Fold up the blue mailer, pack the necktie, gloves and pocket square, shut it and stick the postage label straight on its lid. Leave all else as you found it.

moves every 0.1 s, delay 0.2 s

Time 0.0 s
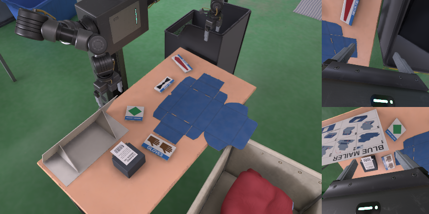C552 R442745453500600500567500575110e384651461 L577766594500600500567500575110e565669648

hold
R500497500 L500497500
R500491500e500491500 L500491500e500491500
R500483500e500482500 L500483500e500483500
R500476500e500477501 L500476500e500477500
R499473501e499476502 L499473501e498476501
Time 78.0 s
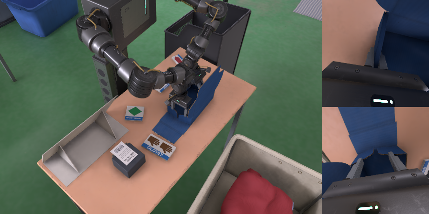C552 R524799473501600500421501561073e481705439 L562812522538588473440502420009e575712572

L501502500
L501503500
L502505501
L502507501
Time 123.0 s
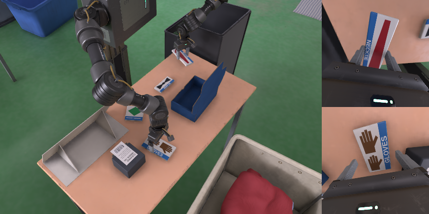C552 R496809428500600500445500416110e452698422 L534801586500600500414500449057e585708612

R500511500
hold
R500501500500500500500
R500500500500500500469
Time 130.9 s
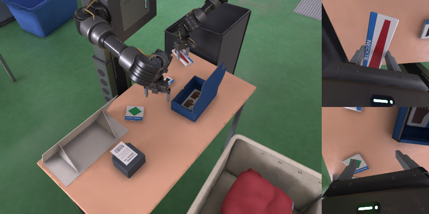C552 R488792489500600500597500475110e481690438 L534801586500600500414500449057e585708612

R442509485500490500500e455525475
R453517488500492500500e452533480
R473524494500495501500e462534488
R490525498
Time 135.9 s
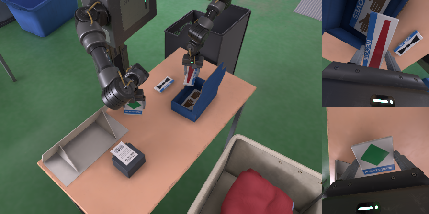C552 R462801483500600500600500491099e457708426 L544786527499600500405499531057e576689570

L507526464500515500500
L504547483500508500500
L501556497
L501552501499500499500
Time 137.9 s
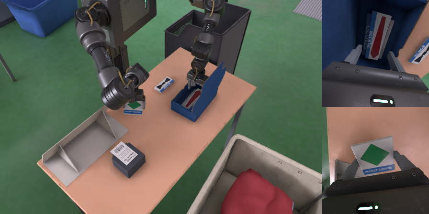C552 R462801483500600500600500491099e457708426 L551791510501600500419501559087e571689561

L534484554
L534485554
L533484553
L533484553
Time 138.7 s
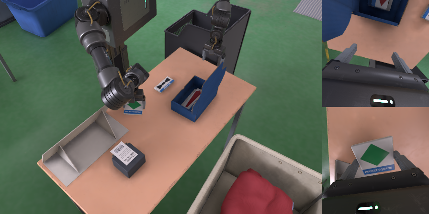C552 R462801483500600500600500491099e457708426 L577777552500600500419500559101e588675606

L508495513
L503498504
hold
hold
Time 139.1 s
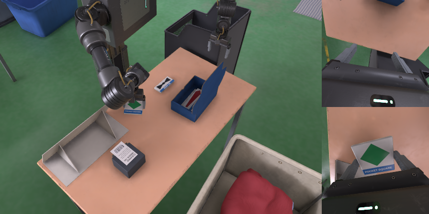C552 R462801483500600500600500491099e457708426 L583774562500600500419500559101e588674614

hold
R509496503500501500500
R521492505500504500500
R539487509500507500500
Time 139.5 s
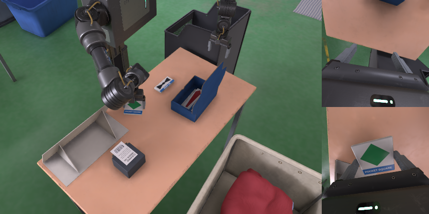C552 R462801483500600500600500491099e458707427 L584774562500600500419500559101e588674614

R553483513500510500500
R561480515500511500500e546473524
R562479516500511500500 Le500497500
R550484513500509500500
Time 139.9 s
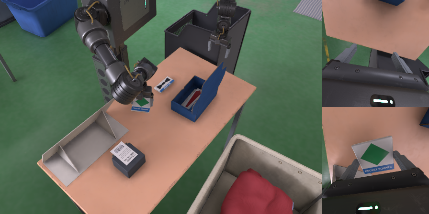C552 R479795487500600500598500480096e473699434 L584774562500600500419500559101e588674614

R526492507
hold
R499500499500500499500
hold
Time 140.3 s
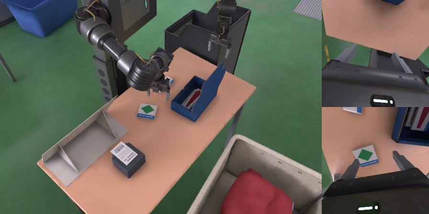C552 R496790492499600500595501470096e482694439 L584774562500600500419500559101e588673614

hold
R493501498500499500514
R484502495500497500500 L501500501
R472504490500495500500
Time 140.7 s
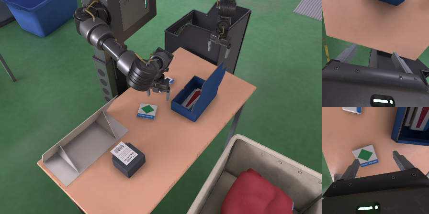C552 R496790491500600500595500470096e482694439 L583774562500600500419500559101e588673614

R464507488500494500500 L500500500
R467516489500495500500
R477525493500497500500
R489526497
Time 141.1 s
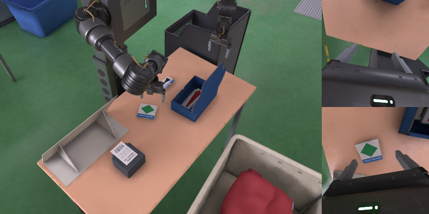C552 R484792488500600500597500477110e473698433 L584774562500600500419500559101e588673614

R497520499
R500511500
R500504500
hold
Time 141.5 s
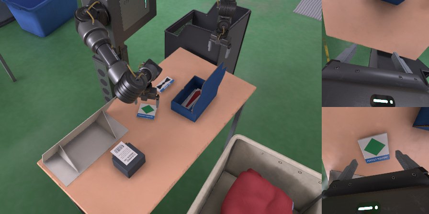C552 R480801486500600500598500479110e469705432 L584774562500600500419500559101e588673614

hold
R500510501
R500520501
R500527501
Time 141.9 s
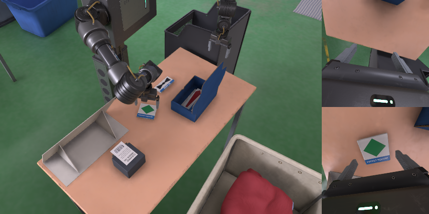C552 R480802486500600500598500478110e469706432 L584774562500600500419500559101e588673614

R500527500500499500500
R500522500
R500515500e498509503
R500508501e500504502
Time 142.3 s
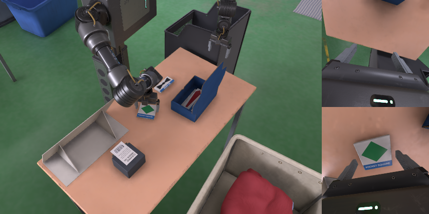C552 R480813487499600500598501479110e466715434 L584774562500600500419500559101e588673614

Re500501501
R500500500
R500500499500500500486
hold
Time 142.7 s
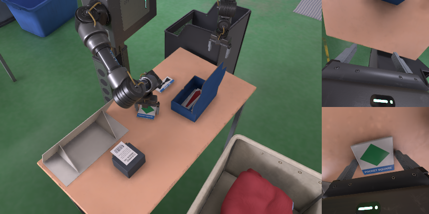C552 R480816487500600500598500479110e466716434 L584774562500600500419500559101e588673614

hold
hold
hold
hold
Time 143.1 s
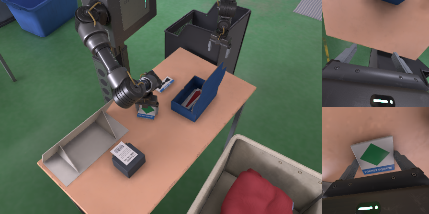C552 R480816486500600500598500479099e466716434 L584774562500600500419500559101e588673614

R500498501
R500493501
R500486500
R500476500
R500468500
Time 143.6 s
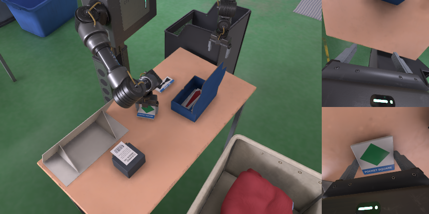C552 R480813487500600500598500479099e466714434 L584774562500600500419500559101e588673614

R500470500
R500477500
R500488500
hold
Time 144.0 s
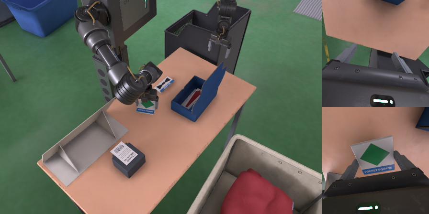C552 R480803487500600500598500479099e468708433 L584774562500600500419500559101e588673614

hold
hold
R509496503500502500500
R520491506500504500500
R537484510500507500500
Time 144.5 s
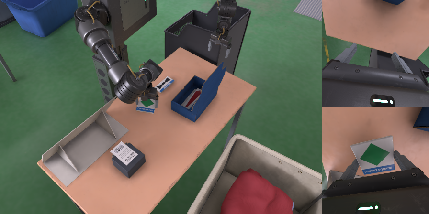C552 R480801487500600500598500479099e470705433 L584774562500600500419500559101e588673614

R549480513500509500500e533478520
R557477515500510500500
R558478515500510500500
R558481515500510499500
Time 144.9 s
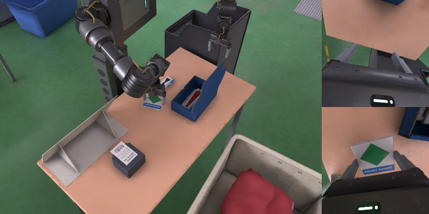C552 R496794491500600500595500469099e482697440 L584774562500600500419500559101e588673614

R559484515500511499500
R560489516500511499500
R560493516500510499500
R561496516500510499500
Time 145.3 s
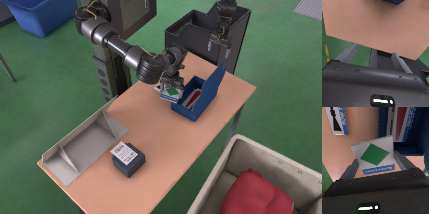C552 R520787497500600500589501455099e494692452 L584774562500600500419500559101e588673614

R558501515499510499500
R541519511499507499500
R523538506500504499500
R508550501
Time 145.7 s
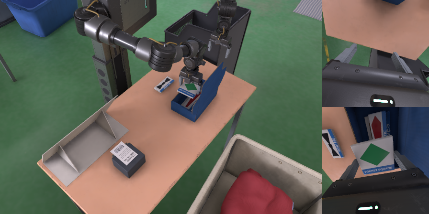C552 R544787504500600500582500443099e504693469 L584774562500600500419500559101e588673614

R502549499 L500498499500499500460
R499535499 L505491498500496500460
R499519500499500500511 L513482498499492500460
R499507500 L523469496499486501460
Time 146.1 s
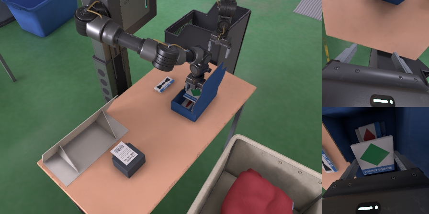C552 R548805504500600500581500441099e504706475 L584774562500600500419500558101e588673614

L532459495499481502460
L537451493498478501460
R499498499 L537451492498478501460
R500489500 L537450492498477501460
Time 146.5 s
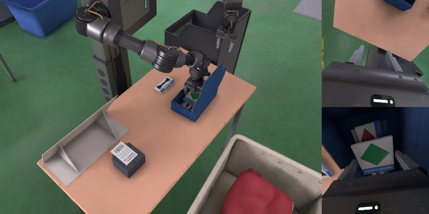C552 R548808505500600500581500441110e504707476 L595760560499600498408500540048e587665617

R499478501500500500491 L533453493499477501500e493472490
R496462502500502500500 L521458495499477501500e492471492
R491451506500505500500 L504467497499478501500e492474499
R480449514500511501500e500466485 L482477499498477500500e495484512
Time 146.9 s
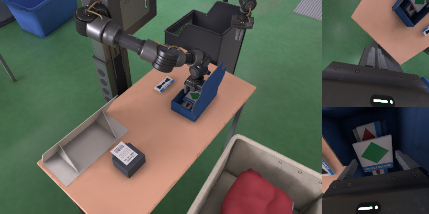C552 R548804505500600500581500441110e504704475 L608742557498600495401499512000e586657615

R469454523500517501500e501464490 L463486501498477500500e495487520
R465460523500521502500e501460494 L449494503498477500500e496490521
R468461517500523502500e501457497 L444498501498477500500e497493516
R478463502501524503500e496458492 L447500492498477500500e499496502
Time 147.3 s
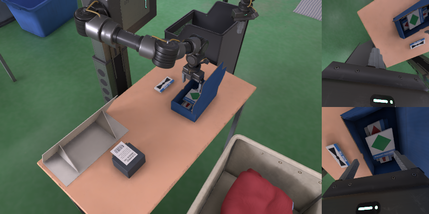C552 R539783511500600500569500427101e504687468 L600732557500600492403498476000e582648620

R489465486501524503500e491460487 L456501479498477500500e500498485
R502466467501524502500e486466479 L468502462498477500500e499497466
R511466456501524502500 L477503450498477500500e498498452
R516466450502524502500 L484503442498477500500e495499443
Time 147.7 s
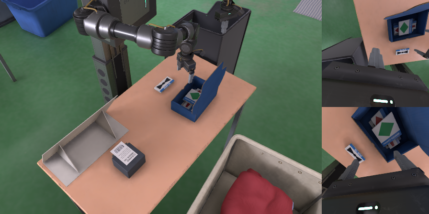C552 R531769512497600501545502411101e503674465 L582732554503599490414497449000e582647619

R517466449501523502500e481474480 L487503439498477500500e491501439
R517465449501523502500e483472486 L489502438498477499500
R518465450501523501500e485474490 L489502439498477499500
R518465450500523501500 L490502439498478499500
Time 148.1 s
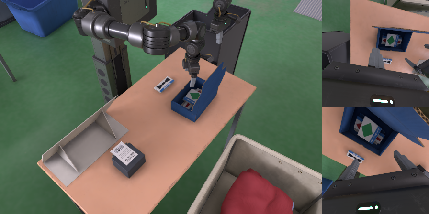C552 R538754490496600504508504400101e493660454 L574733528507599489438496422000e578646590

R517467450500523501500e492478500 L490503441498479499500e473504443
R516471453501523501500e496482503 L493502453498483498500e473498455
R515477457501523501500 L495501469498488498500e480497471
R510493470500524501500 L498499486499494499500
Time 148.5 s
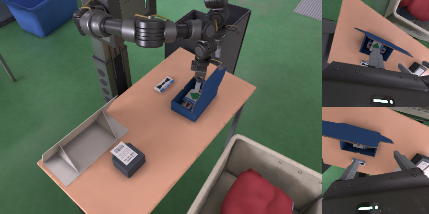C552 R544741472495600506479505402101e490653453 L570734507511599490462495408000e571648572

R506512483500524501500 L500499496499498500500
R500535498501523501500
R496548507501522501500
R494545509501517500500
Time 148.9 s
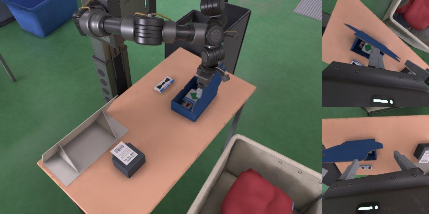C552 R548738459497599509448506415101e490654453 L569734498514599490472494404000e565647563

R495531507501511500500
R498515504500506500500
hold
hold
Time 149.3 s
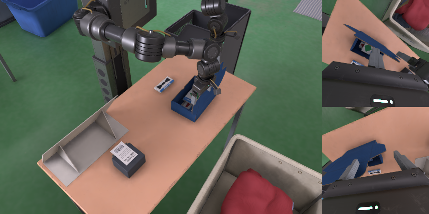C552 R547755461498599512428507431101e489667447 L569734498514598490472494404000e565648564

R500499501
hold
L499502500
L500506501
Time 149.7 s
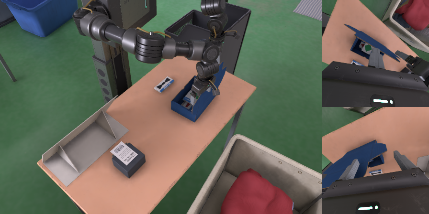C552 R547756462498599511427507432101e490667447 L569734498514598489472494404000e566648564

L500511502
L501516502
L501516501
L500513501
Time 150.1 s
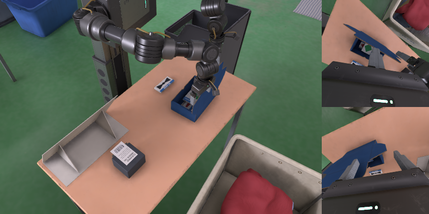C552 R547756462498599511427507432101e489667447 L569736498514598490472494404000e566649564

L498510501
L496509503
L494507504
L493505506
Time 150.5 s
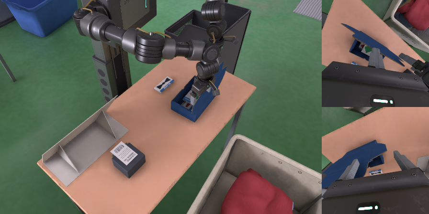C552 R547756462498599511427507432101e489667447 L569742499514598490472494404000e567653563

L491506507
L490507508
L491508507
L491510507
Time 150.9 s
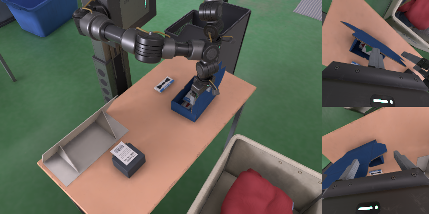C552 R547755462499599511427507432101e489667447 L566743501514598489472493404000e568653564

L490513508501500501500
R501501499 L489516508
L490520508
L490526508
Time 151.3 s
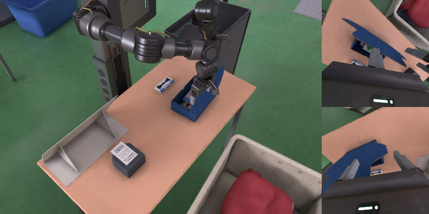C552 R546755462499599511427507432101e490667447 L561744505515598489472493404000e569653565

L491530507
L493528506
L494526505
L496526504e500515494
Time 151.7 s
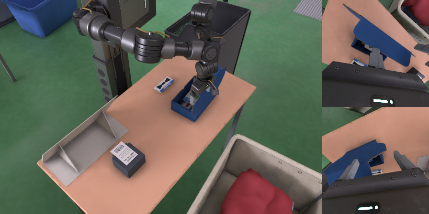C552 R546756462499599511427507432101e489667447 L557751507514598490472494404000e570657565

L498525502e500514495
L502523499
L501510500500501501500
L496488503501502502500
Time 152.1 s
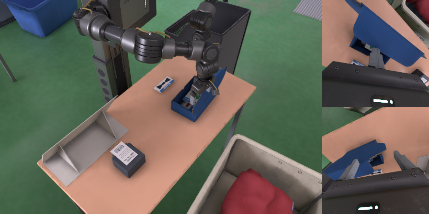C552 R546755462499599511427507432101e489667447 L555762509514598490472494404000e571665563

L492470509501503504540
L492461516501503505540
L499461523501503506540
L509465527501504506540
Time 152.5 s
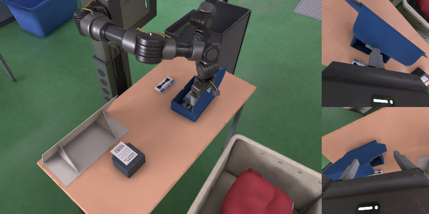C552 R547756462498599511427507432101e489667447 L554758510511599490470494405000e571661565

L519474525501504506540
L528485517501504506540
L536496508501504506540
L541506501501504506537e506506510
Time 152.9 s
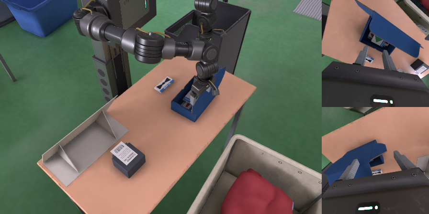C552 R547756462498599511427507432101e489667447 L558743521502600491465492407056e577652582

L544511497501503506500
L547513496501503506500
L544515495501503505500
L538518496502503503500
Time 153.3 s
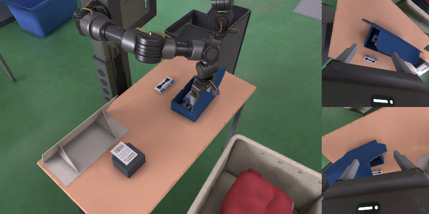C552 R547756462498599511427507432101e489667447 L573745521493599492461490408101e579654585

L525520496503503501500
L510520497503501499500
L499515497502500498500
hold
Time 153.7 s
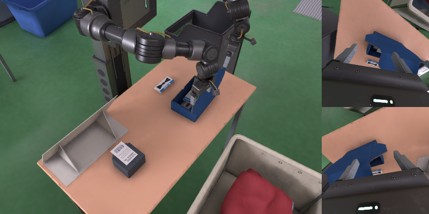C552 R547756462498599511427507432101e489667447 L588752520487599495458490410101e579661579

L499501500
L500500501500500500500
hold
R500501500 L499501500
